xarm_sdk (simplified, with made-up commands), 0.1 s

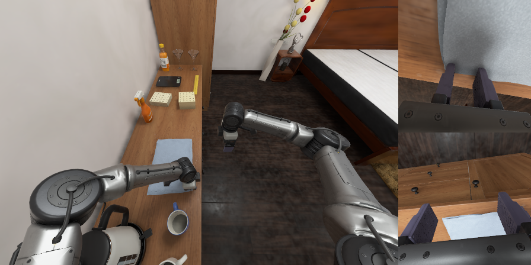R 477 -333 962, 0 0 -100, -89 46 -1, 94. L 422 -112 819, -7 -12 -99, 89 -46 -1, 31. Base. Head -30 52. Camera 225 -38 1493, 53 -31 -79, -50 -87 0
right.set_servo_cartesian([477.1, -333.3, 962.3, -179.7, 0.0, -117.5])
right.set_gripper_position(850)
left.set_servo_cartesian([421.6, -112.1, 818.5, -179.6, 7.6, 62.9])
left.set_gripper_position(281)
base.move(0.0, 0.0, 0.0)
head.move(-30.0, 52.0)

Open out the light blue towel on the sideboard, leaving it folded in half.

right.set_servo_cartesian([477.0, -333.3, 962.3, -179.7, 0.0, -117.5])
left.set_servo_cartesian([422.0, -112.3, 816.9, -179.6, 7.7, 62.9])
left.set_gripper_position(208)
